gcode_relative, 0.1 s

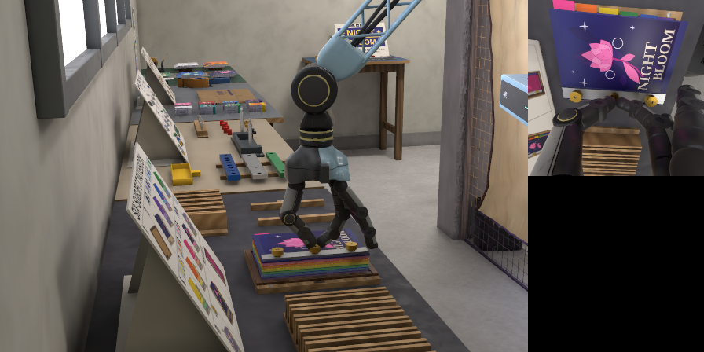R 599 386 87, 0 0 -100, -96 -26 0, 0, tips 0 -13 173, 30 108 170, 0 10 175, -30 95 176. Camera 562 1594 526, 11 -96 -26, -99 -10 -2

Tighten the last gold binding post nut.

G91 G1 X0.1 Y0.2 Z1.0
M100 (thumb) 0.0 -1.3 1.2
M100 (index) 0.0 1.4 -1.1
M100 (middle) 0.0 3.2 1.7
M100 (ring) 0.0 2.5 -1.0
